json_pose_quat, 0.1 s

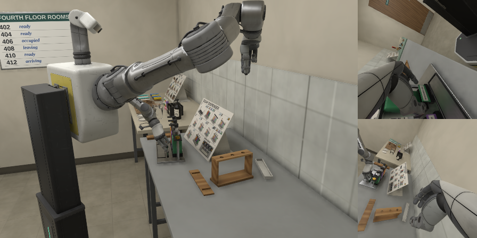R 530 -424 1398, -1 0 -100, 82 58 0, 32, tips 15 26 134, 26 74 135, 7 75 136, -11 44 71. L 529 101 907, 38 -32 -87, 56 82 -6, 35, tips 13 -15 134, 16 -86 136, 7 -47 79, -11 -43 70. Base. Camera -400 -1092 1550, 62 72 -30, 75 -66 -3
{"right": {"position": [0.530, -0.424, 1.398], "rotation": [0.004, -0.460, -0.888, 0.000], "gripper": 0.032, "thumb": [0.015, 0.026, 0.134], "index": [0.026, 0.074, 0.135], "middle": [0.007, 0.075, 0.136], "ring": [-0.011, 0.044, 0.071]}, "left": {"position": [0.529, 0.101, 0.907], "rotation": [0.235, 0.277, 0.926, -0.105], "gripper": 0.035, "thumb": [0.013, -0.015, 0.134], "index": [0.016, -0.086, 0.136], "middle": [0.007, -0.047, 0.079], "ring": [-0.011, -0.043, 0.070]}, "base": [0.000, 0.000, 0.000]}

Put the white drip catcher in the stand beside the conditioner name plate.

{"right": {"position": [0.529, -0.424, 1.398], "rotation": [0.004, -0.460, -0.888, 0.001], "thumb": [0.014, 0.026, 0.134], "ring": [-0.011, 0.044, 0.070]}, "left": {"position": [0.533, 0.122, 0.932], "rotation": [0.235, 0.278, 0.926, -0.105], "middle": [0.007, -0.047, 0.080], "ring": [-0.011, -0.044, 0.071]}}
